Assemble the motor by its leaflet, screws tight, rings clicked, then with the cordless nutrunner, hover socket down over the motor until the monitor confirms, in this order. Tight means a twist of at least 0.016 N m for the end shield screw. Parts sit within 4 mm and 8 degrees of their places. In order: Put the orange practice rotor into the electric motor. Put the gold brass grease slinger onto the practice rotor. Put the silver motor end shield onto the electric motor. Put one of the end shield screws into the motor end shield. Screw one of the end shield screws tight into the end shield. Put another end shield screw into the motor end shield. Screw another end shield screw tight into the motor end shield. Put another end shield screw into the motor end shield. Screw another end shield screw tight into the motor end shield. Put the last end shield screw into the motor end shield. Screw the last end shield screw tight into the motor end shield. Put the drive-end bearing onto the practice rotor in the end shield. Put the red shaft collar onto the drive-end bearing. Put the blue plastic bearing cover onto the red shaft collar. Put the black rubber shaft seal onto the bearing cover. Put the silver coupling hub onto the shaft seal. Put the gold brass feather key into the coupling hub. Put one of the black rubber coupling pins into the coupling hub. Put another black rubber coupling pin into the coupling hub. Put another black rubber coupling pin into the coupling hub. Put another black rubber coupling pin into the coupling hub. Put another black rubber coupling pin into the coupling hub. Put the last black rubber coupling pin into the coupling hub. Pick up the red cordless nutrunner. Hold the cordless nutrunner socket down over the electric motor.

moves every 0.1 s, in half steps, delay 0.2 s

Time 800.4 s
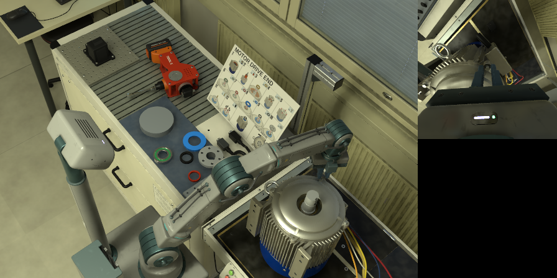C553 R604862482500600499598500517016e525805445

R501502498500384500500
R500500500500398500484
R500500500500476500500
R500500500500562500500
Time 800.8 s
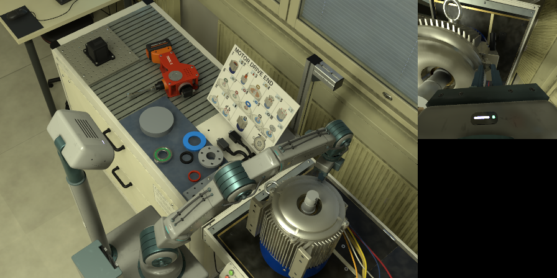C553 R604862482500600500554500584016e526806442

R498500501500608500500
R499500502499616498500
R498500501499616498500
R498500501500616500500
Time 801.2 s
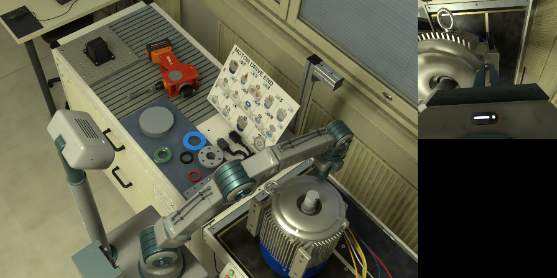C553 R604862482500600500583500556010e526806443

R498500501502616499500
R500500500500616500500
R500500500499616498500
R500500500499618498500
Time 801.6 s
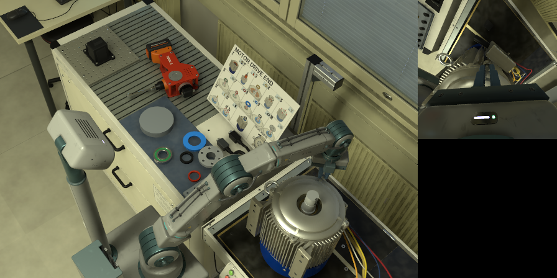C553 R604862481500600500597500476010e524805446

R500500500499618498500
R500500500500616500500
R500500500500616500500
R500500500499616498500
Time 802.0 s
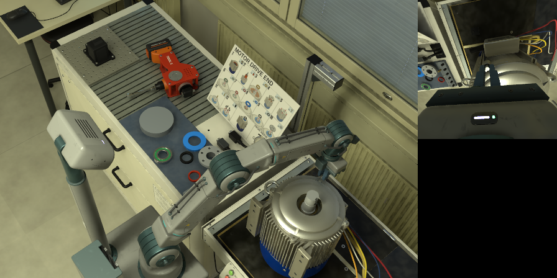C553 R604862482499600500547500412010e523805450

R500500500499616498500
R500500500499618498500
R500500500500618500500
R500500500500616500500
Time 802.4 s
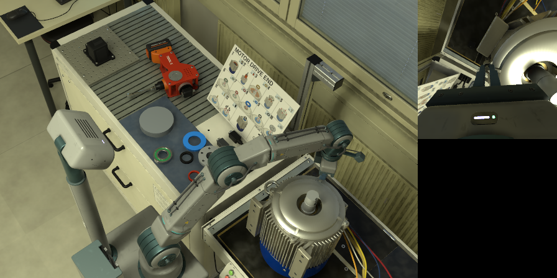C553 R604862482500600500466500406010e521805453

R500498500499616498500
R499498498499616498500
R499498498500616500500
R499498498500616500500
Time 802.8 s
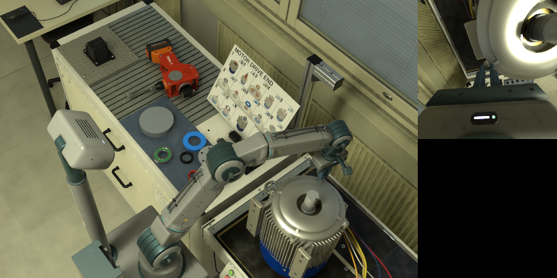C553 R604862482500600500407500462010e520806457

R499498498499618498500
R498498499499610498500
R498498499500570500500
hold
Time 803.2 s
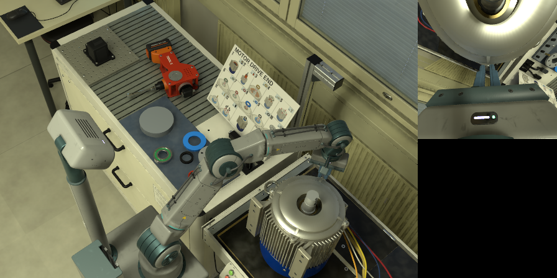C553 R604862482500600501410500544010e519807461

R498498499498504501500
hold
hold
R498498499500452500510
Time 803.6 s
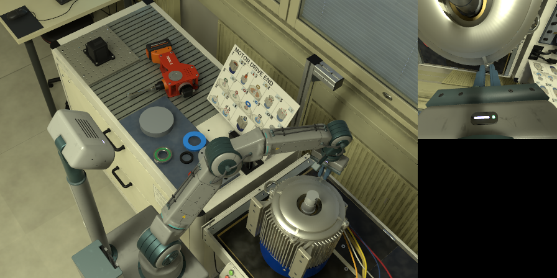C553 R604862482500600500421500562010e519807463

R498498499500406500506
R498498499501384502500
R500500500501384502500
R502500499500384500500
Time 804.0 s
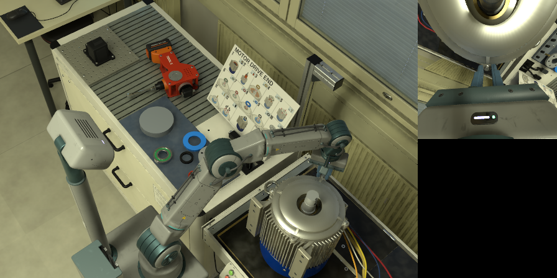C553 R604862482500600500403500524016e519807461

R500500500500384500500
R499502498498384501500
R502502499499382502500
R502502499501382502500
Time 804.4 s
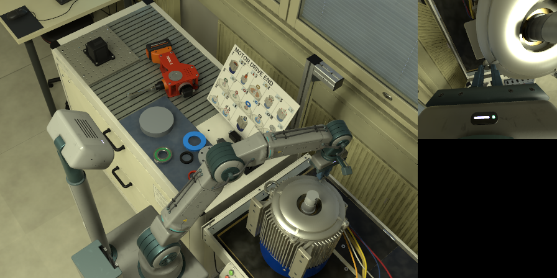C553 R604861482500600501417500444016e520806457

R502500499501384502500
R499500498500384500500
R501502498500384500500
R500502500500384500500
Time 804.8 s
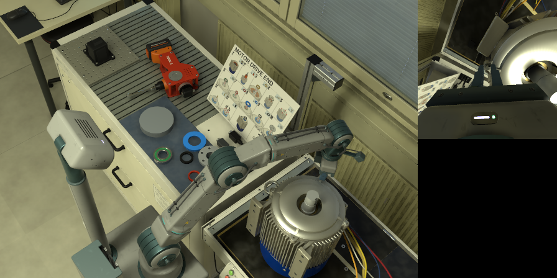C553 R604861482499600500486500401016e522806453

R500500500500384500500
R500498500500382500500
R500500500500382500500
R500500500501384502500
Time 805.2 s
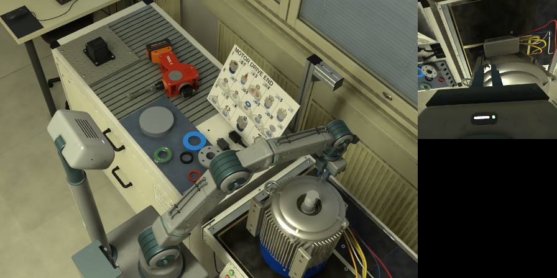C553 R604862482500600500564500423016e523805450

R500500500499384502500
R500500500500384500500
R500500500500384500500
R499500498500384500500
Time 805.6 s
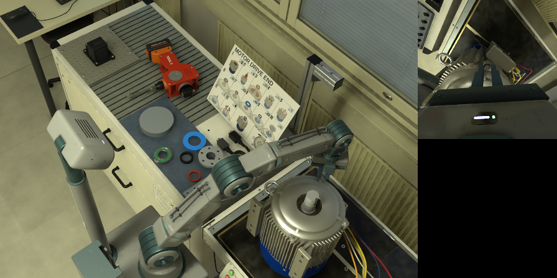C553 R604862482499600499600500497016e525805446

R501500498500384500500
R502502499500384500500
R502502499500398500484
R500500500500476500500
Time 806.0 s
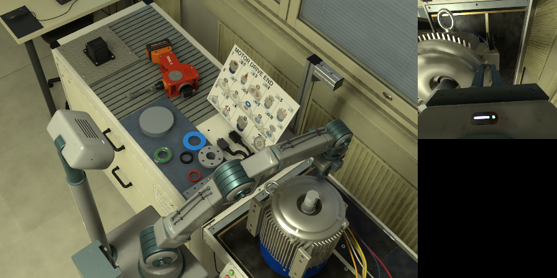C553 R604862482500600500570500572016e526805443

R500500500500562500500
R500500500500608500500
R500500500500616500500
R499500498500616500500
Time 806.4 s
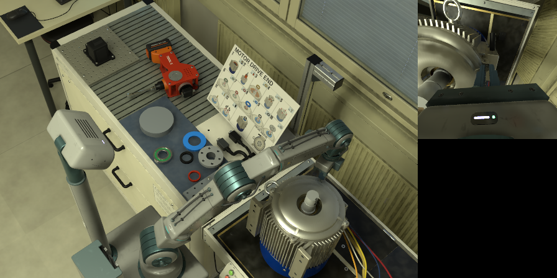C553 R604862482500600500570500572009e526806442

R499500498499616498500
R499500498499616498500
R499500498500618500500
R499500498500618500500
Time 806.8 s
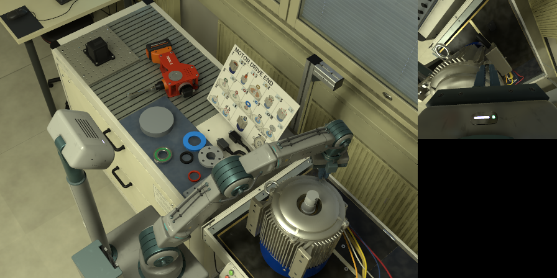C553 R604862482500600500600500497009e525805445

R499500498500616500500
R498500499500616500500
R498500499500616500500
R498500499498616501500
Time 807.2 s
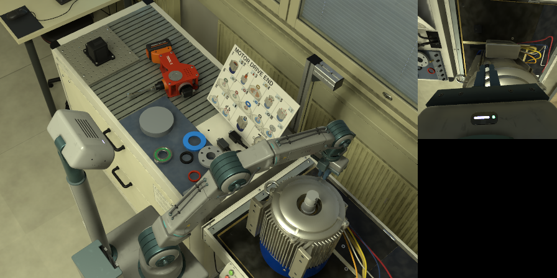C553 R604862482500600500564501423009e523805449

R498500501498616501500
R498500501500618500500
R498500501499618498500
R498500501499616498500
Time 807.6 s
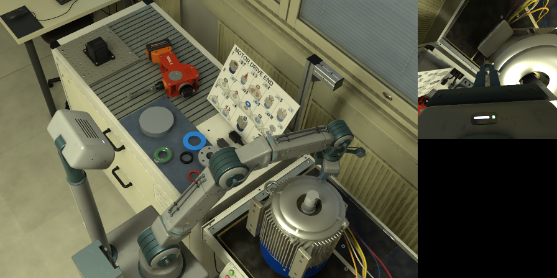C553 R604862482499600500486500401009e522805452

R498500501500616500500
R498498501500616500500
R498498501500616500500
R498498501499616498500
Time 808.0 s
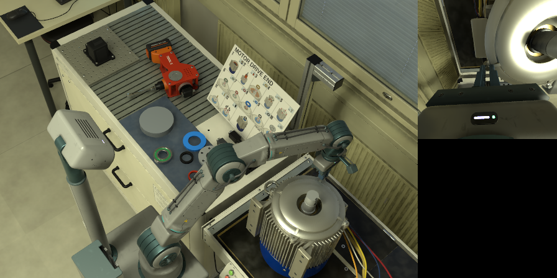C553 R604862482500600501417500444009e520806456

R498498501499616498500
R498498501499616498500
R498498501500610500500
R500498500500570500500
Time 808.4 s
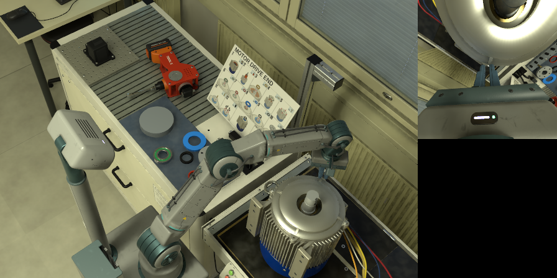C553 R604862482500600500403500524009e519806460

R500498500500528500500
hold
hold
R498498501500454500510
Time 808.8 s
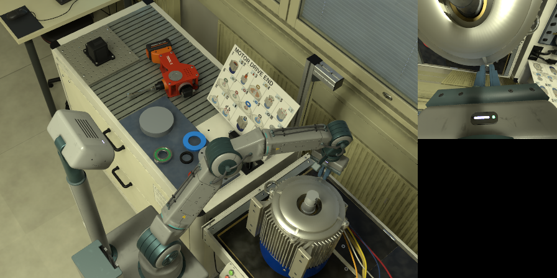C553 R604862482500600501421499562009e519807462

R498498501500406500507
R500498500500384500500
R501500498500384500500
R500500500500384500500
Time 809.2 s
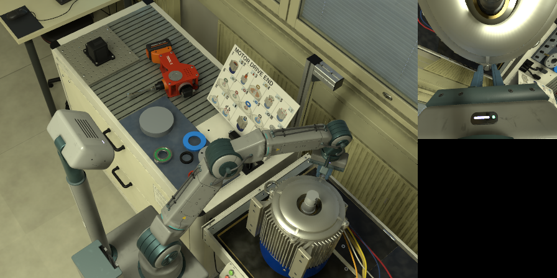C553 R604862482500600500403500524019e519807461

R500500500500384500500
R501502498498384501500
R501502498499384502500
R500500500501384502500
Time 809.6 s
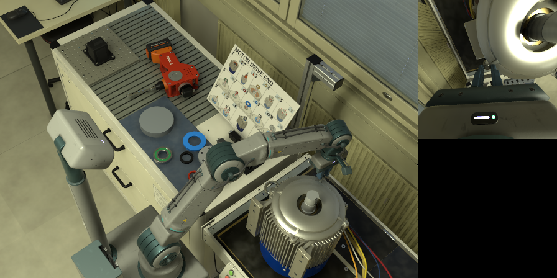C553 R604862482500600500417500444016e520806457

R500500500501384502500
R499500498500384500500
R501502498500384500500
R502502499501384502500
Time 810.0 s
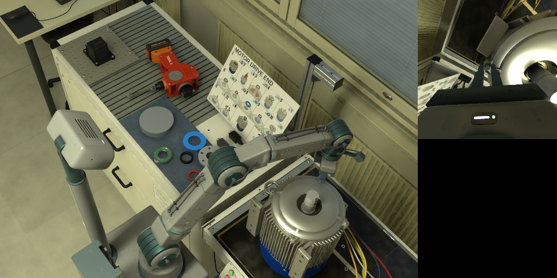C553 R604861482500600500486500401016e522805453

R502500499501384502500
R500500500500384500500
R498498501500384500500
R498500501500384500500
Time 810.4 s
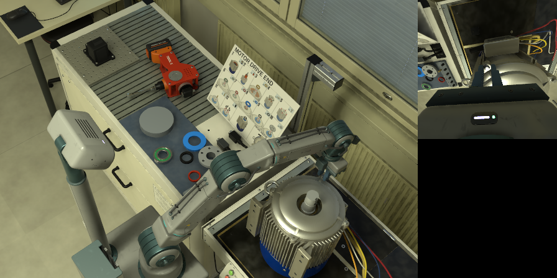C553 R604862482499600500564500423016e523805450

R500500500500384500500
R500500500500384500500
R500498500500384500500
R500500500500384500500
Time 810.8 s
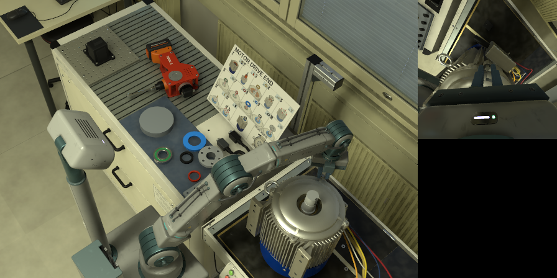C553 R604862482500600500600500496016e524805446

R501502498500384500500
R501502498500384500500
R502502499500384500500
R500500500500384500500
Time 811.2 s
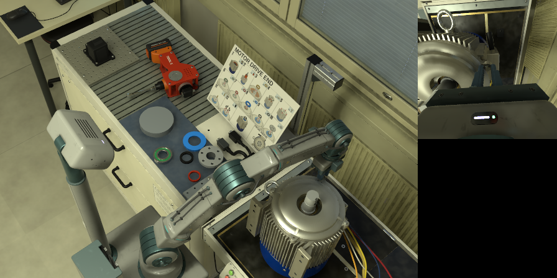C553 R604862482500600500570500571016e526805443

R500500500500392500500
R501502498500430500500
R502502499500472500500
hold
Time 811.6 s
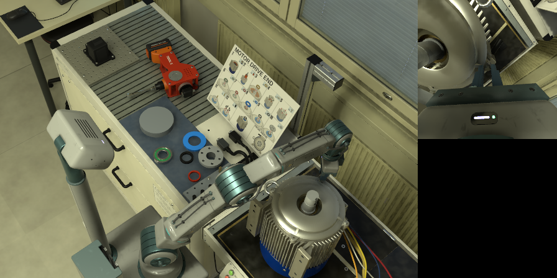C553 R604861482500600500500500600016e527806439

hold
R502502499500500500484
hold
hold
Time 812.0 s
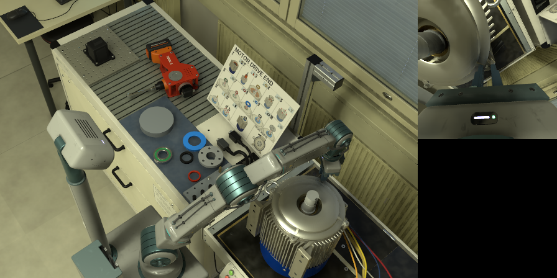C553 R604861482500600500494500600015e528806439

hold
R500502500500508500500
R500502500500548500500
R500502500500590500500
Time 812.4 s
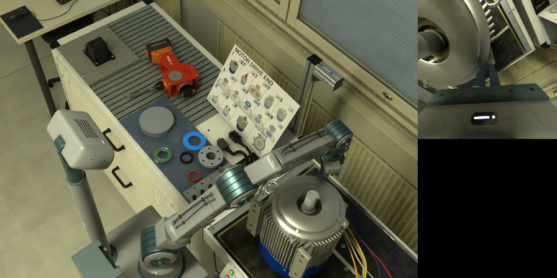C553 R604861482500600500495500600009e528806439

R500502500500612500500
R500502500500616500500
R499502498500618500500
R499502498498614501500
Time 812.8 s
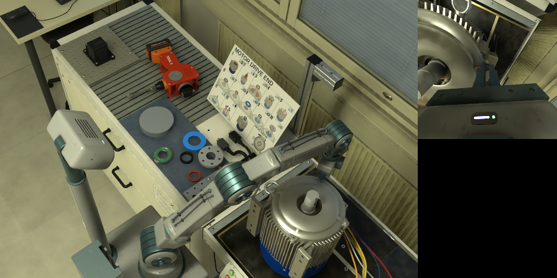C553 R604861482500600500553500585009e527806441

R499502498498588501500
R499502498500558500500
R499502498500544500500
R499502498500540500500
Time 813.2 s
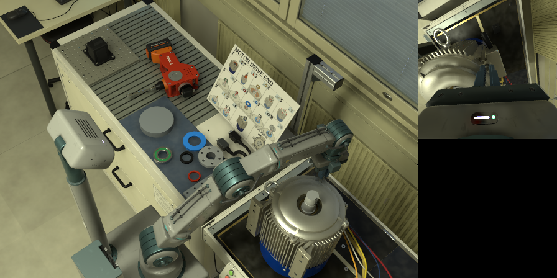C553 R604862482500600500595500531009e525805444

R499500498498540501500
R499500498500544500500
R499500498500570500500
R499500498500594500500
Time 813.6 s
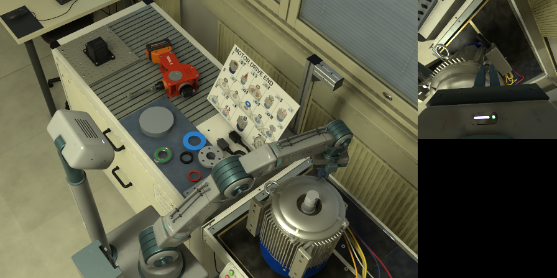C553 R604862482500600500600500503009e525805445

R499500498498584501500
R499500498498558501500
R498500499500542500500
R498500499500538500500
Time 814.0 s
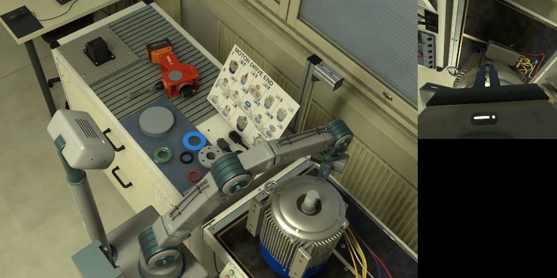C553 R604862482500600500586500449009e524805448

R498500499500538500500
R498500499500542500500
R498500499500568500500
R498500499500598500500
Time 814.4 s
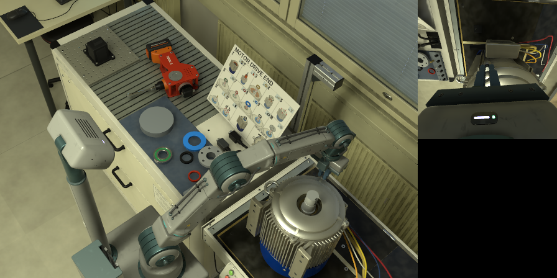C553 R604862482500600500569500427009e523805449

R498500499498614501500
R498500499498612501500
R498500499500594500500
R498500501499574498500
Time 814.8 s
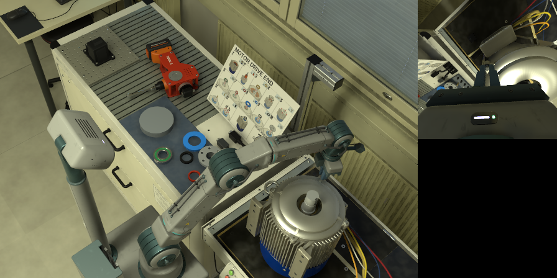C553 R604862482499600500507500400009e522805452

R498500501500550500500
R498500501500530500500
R498500501500522500500
R498500501500520500500
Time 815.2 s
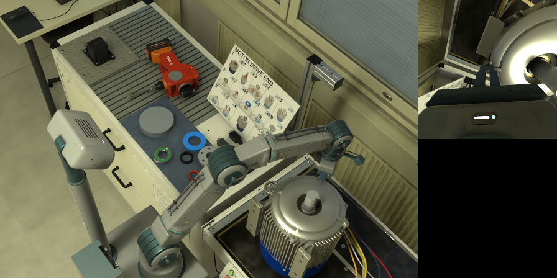C553 R604862482500600500460500408009e521805454

R498500501500520500500
R498500501500524500500
R498500501500538500500
R498500501500550500500
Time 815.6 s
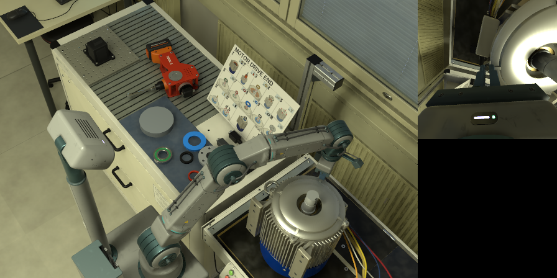C553 R604862482500600501447500415009e521805455

R498500501500544500500
R498500501500530500500
R498500501500522500500
R498500501500520500500
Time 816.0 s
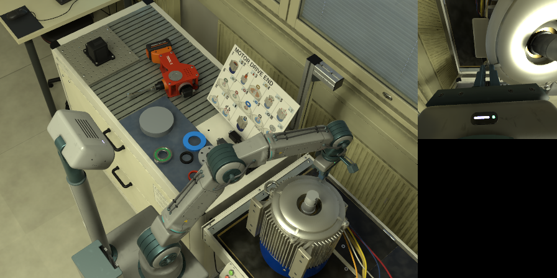C553 R604862482500600501424500435009e520806456

R498500501498520501500
R498500501498522501500
R500500500500498500500
hold
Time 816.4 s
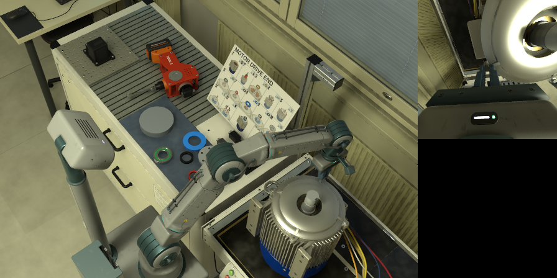C553 R604862482500600500415500447009e520806457

hold
hold
hold
R500500500500512500500
R500500500500524500500
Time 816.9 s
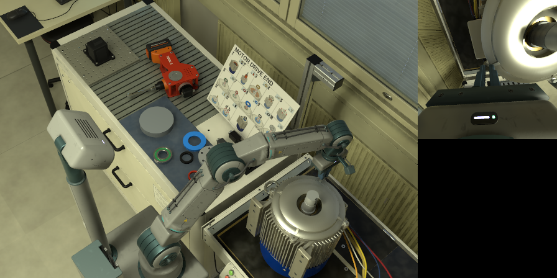C553 R604862482500600500417500445009e520806457

R500500500500520500500
hold
hold
hold
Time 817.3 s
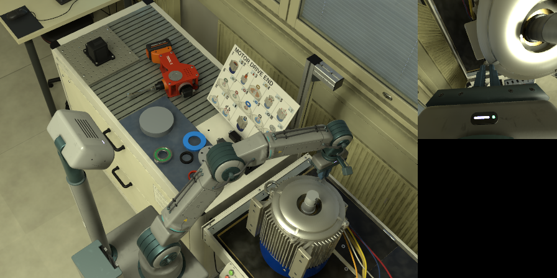C553 R604862482500600500411500454009e520806457

hold
hold
R499502498
hold
hold
R499502498500502500510
R499502498500502500507
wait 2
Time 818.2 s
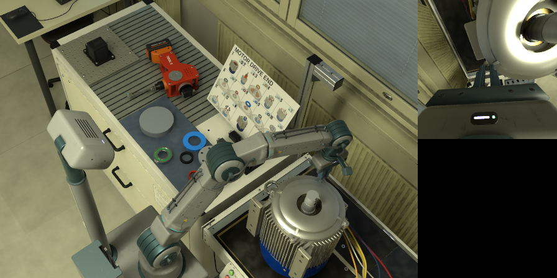C553 R605862482501600501411501454018e520806457

R498498499
R498486499
R494470500500498500500
R478464510500488500500
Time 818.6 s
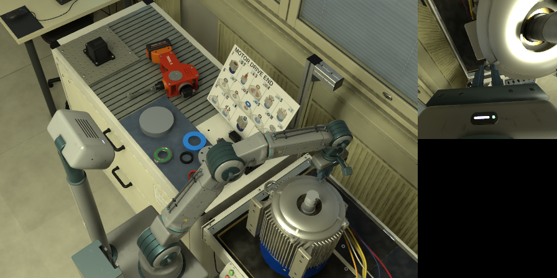C553 R604862482500600501411501455016e520806457

R456468522500478500500
R438480533500470500500
R427490536500464500500
R425498536500460500500
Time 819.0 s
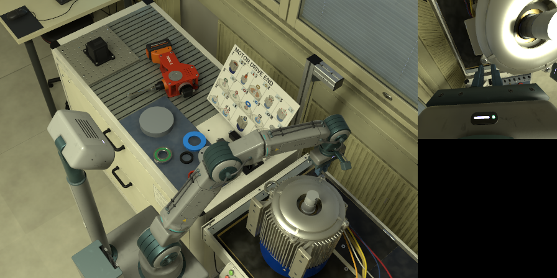C553 R600856483500600501415501448016e516803456

R423500537500460500500
R423502539499460502500
R423502539499460502500
R423504539500462500500
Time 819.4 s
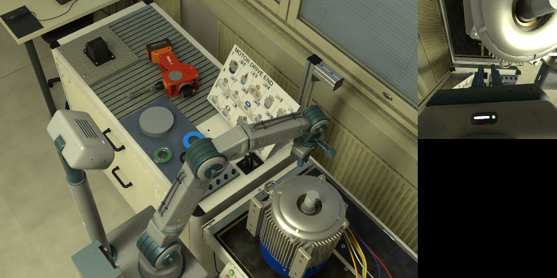C553 R584855491501600501432501427016e505796454

R423504537500462500500
R425508536501460502500
R429516535501460502503
R434526532500460500500
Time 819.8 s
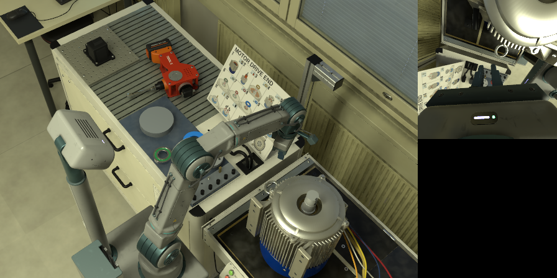C553 R568855499501600500455501411016e495792451

R437532529500462500500
R442544530501462502500
R447554528501460502500
R450562523500460500500
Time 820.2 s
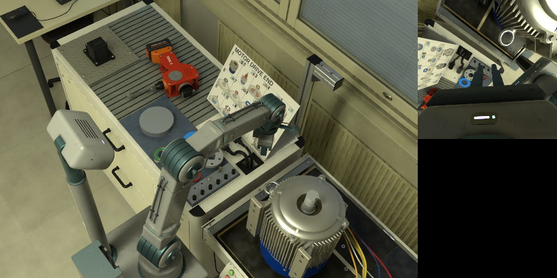C553 R554860506500600500483500402019e489790448

R452566523500460500500
R454568520500462500500
R456570522500462500500
R458570521500460500500
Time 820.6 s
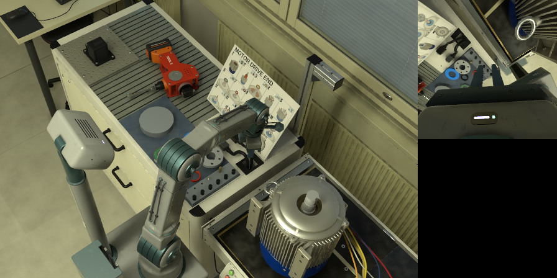C553 R544873511500600500511500401019e487790449

R458570521500460500500
R458570519500462500500
R456570520501460502500
R458570519501460502500
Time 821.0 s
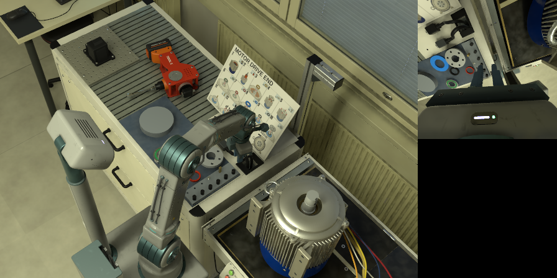C553 R535887515500600500539500408019e488791452

R458570521500460500500
R458570521500462500500
R458572519500462500500
R458572519502460499500
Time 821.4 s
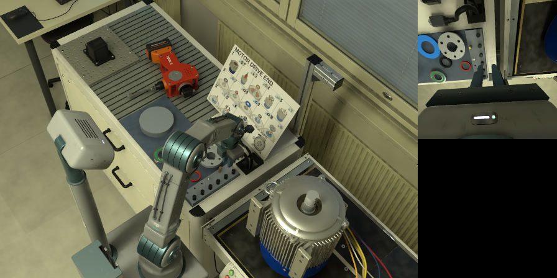C553 R526902520499600500563500423019e490793458

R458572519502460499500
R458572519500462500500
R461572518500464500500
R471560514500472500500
